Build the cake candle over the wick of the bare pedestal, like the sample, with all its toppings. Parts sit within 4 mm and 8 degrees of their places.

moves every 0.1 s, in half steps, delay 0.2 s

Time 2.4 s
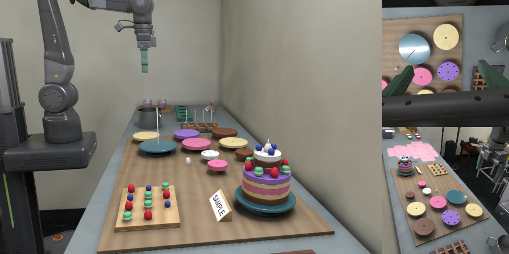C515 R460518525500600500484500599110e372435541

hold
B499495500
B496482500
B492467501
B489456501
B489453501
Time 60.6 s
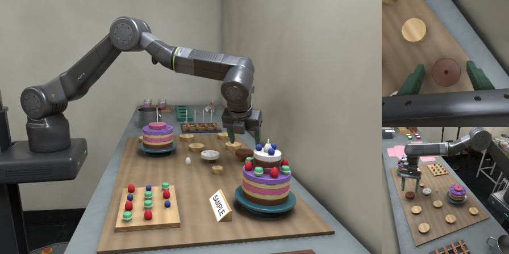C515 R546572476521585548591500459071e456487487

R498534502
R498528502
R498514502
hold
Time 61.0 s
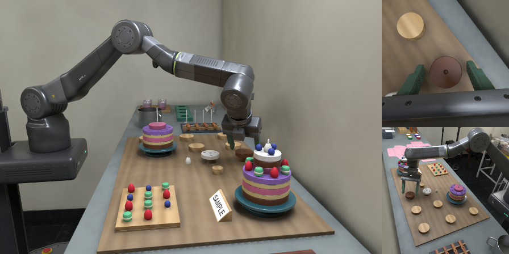C515 R546579476522585548591500459071e457490486

hold
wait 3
R496496501
hold
hold
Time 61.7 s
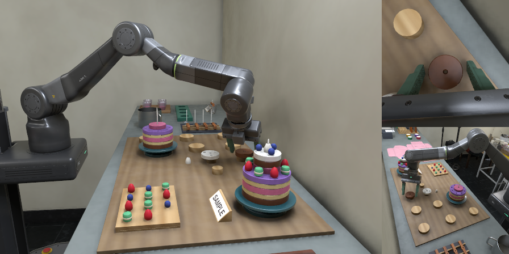C515 R546580476521585548591500459071e457490486

hold
R498498502500500500479
hold
hold
hold
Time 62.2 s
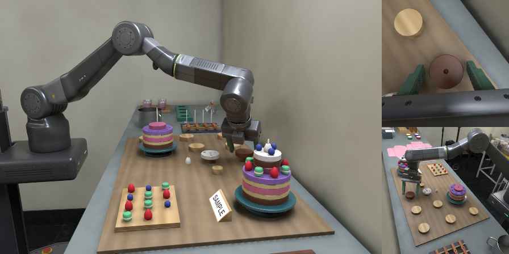C515 R546580476521585548591500459057e457490486

hold
hold
R498498502500500500491
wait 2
R498472502
R493442503
R474420507
R453414513
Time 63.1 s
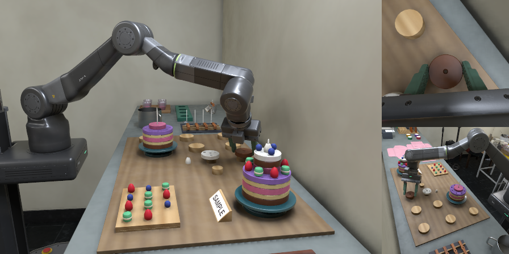C515 R546574476521585548591500459056e456487486

R433420519
R418436522
R409448525
R405454526
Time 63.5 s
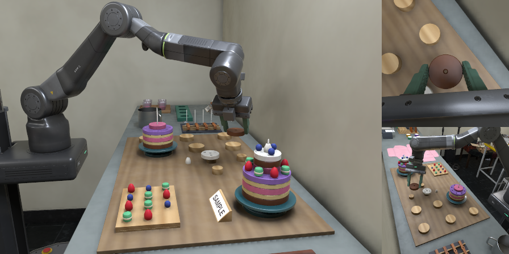C515 R532557479522585548591500459056e443470490

R403460525
R403462525
R403460525
R403460525
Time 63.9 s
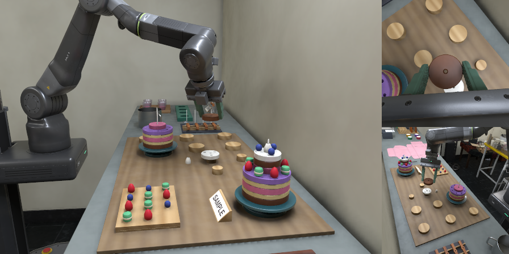C515 R514549484522585548591500459056e425454495

R403462525
R403464525
R401470525
R405480524
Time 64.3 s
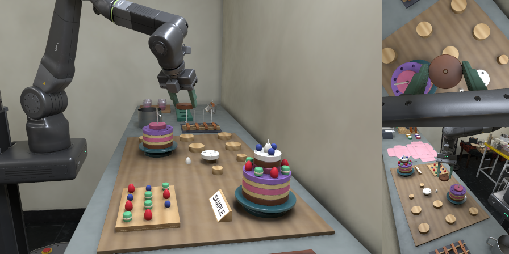C515 R490540490522585548591500459056e406443501

R431502519
R459520512
R483518505
hold
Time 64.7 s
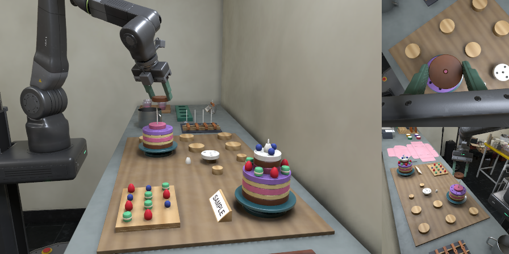C515 R475539494522585548591500459056e394439505

hold
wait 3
R500500502
hold
hold
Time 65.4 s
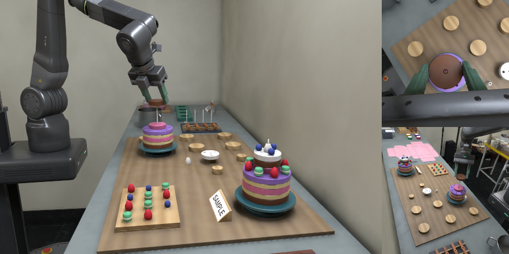C515 R475541494521585548591500459056e394439505

hold
R498512500
R498524500
R498532502
R498536502
R498544502
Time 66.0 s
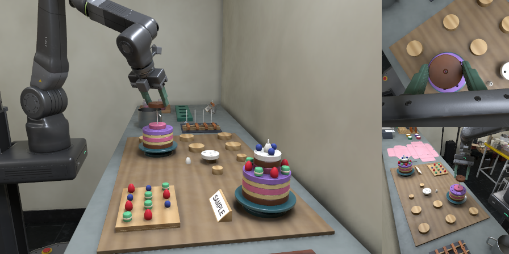C515 R474545494521585549591500460056e397440504

R498550500
R498544500
R498530502
R498514502
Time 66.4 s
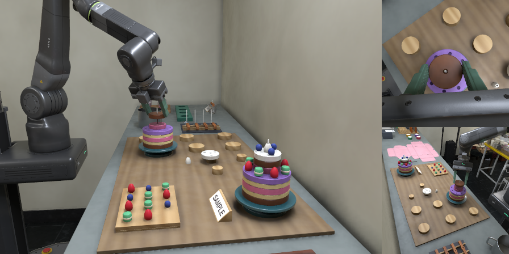C515 R474555494521585549591500460056e403442502

hold
hold
R498500502500500500515
hold
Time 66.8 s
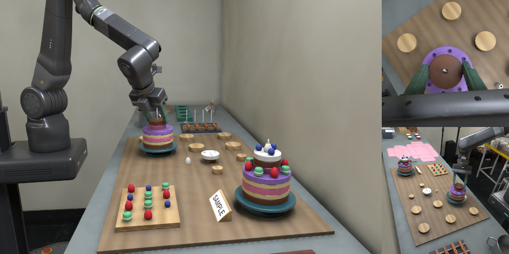C515 R474558494522585549591500459056e404443501

hold
hold
hold
hold
hold
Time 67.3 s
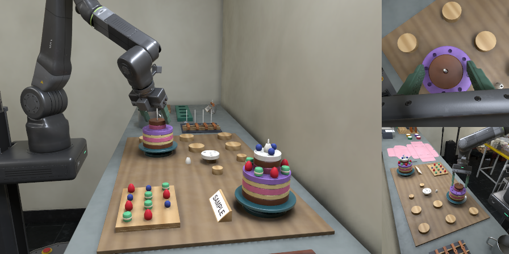C515 R474558494521585549591500459071e404443501

hold
R497474493
R497448485
R501428476
R513424468
R540448461
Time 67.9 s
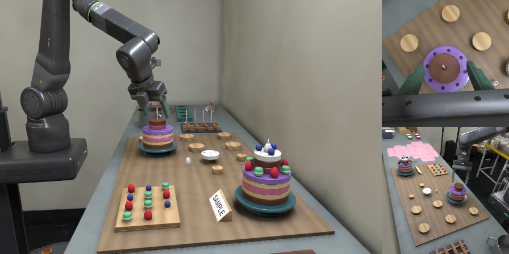C515 R475546490522585549591500459071e399441502

R569482459
R583516462
R584538470
R583548474
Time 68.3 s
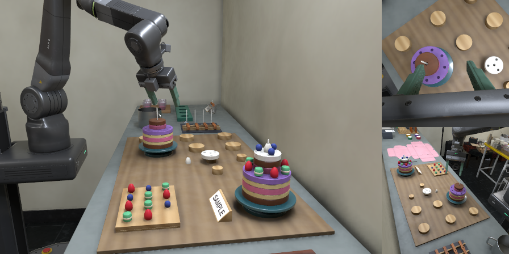C515 R487543482521585549591500460071e408445497

R580550475
R578552475
R574556476
R565564480
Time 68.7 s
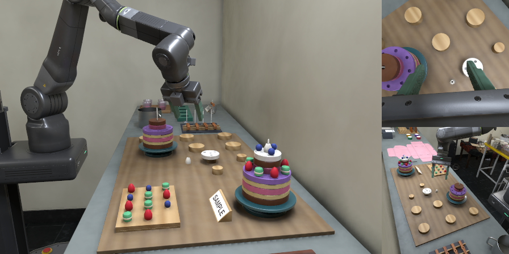C515 R506554476521585549592501460071e426456490

R554568484
R535558491
R515544495
R502522498
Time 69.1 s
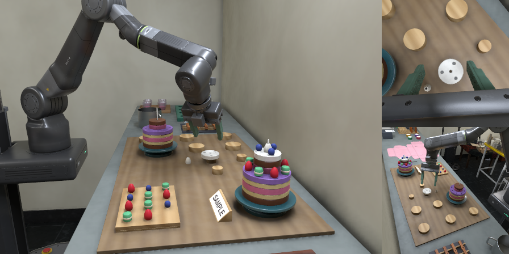C515 R518569472521585549592501460071e439467485

R498506502
hold
R498498502
hold
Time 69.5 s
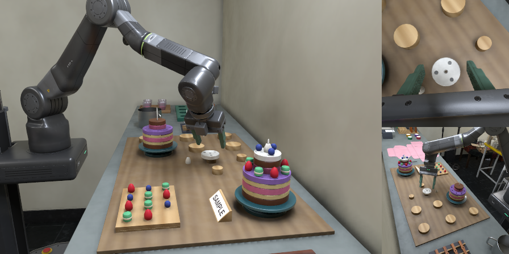C515 R519572472521585549591500459071e440469485

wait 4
R495516503
R495534503
R497536504
R500526502
R498514502
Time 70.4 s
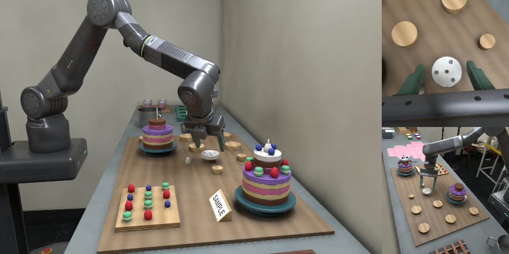C515 R518577472521585549591500460071e442471484

hold
hold
hold
R500498502500500500479
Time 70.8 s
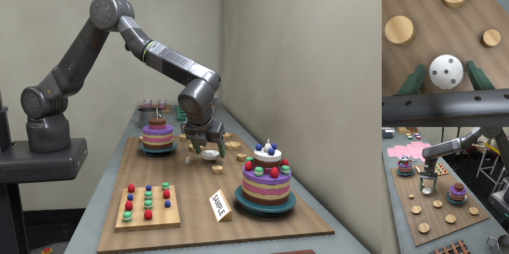C515 R518580472521585549591500459071e443472484

hold
R498498502
hold
hold
hold
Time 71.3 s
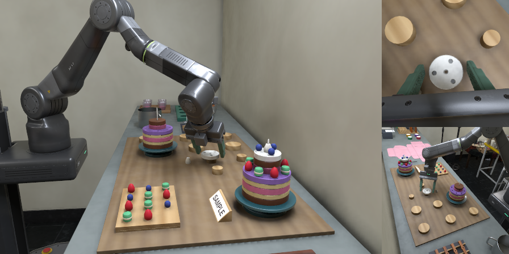C515 R518580472521585549591500459057e443472484

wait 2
R498472502498500500490
R498444502
R495418503
R491406504
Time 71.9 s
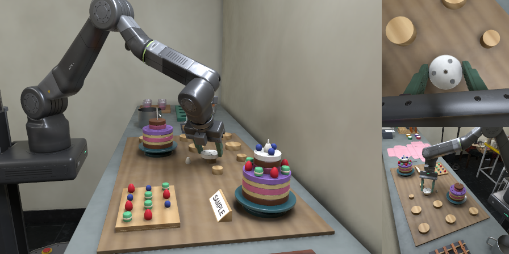C515 R518574472522585548591500459057e441469485

R480402510
R465406520
R447416528
R432430533
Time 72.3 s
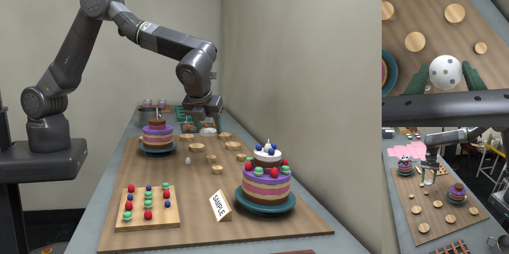C515 R514553474522585548591500459057e431459489

R423446540
R416460544
R411468545
R411474547
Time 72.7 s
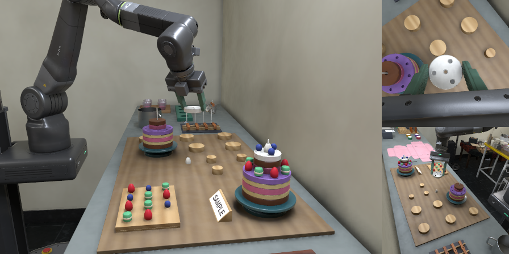C515 R500542481522585548591499459057e414447497

R411484547
R416494542
R439510531
R464524517
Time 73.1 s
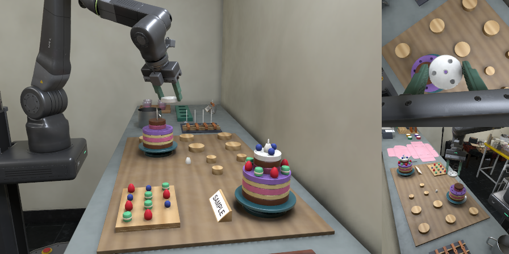C515 R481538491522585548591499459057e396440504

R484520509
hold
hold
hold
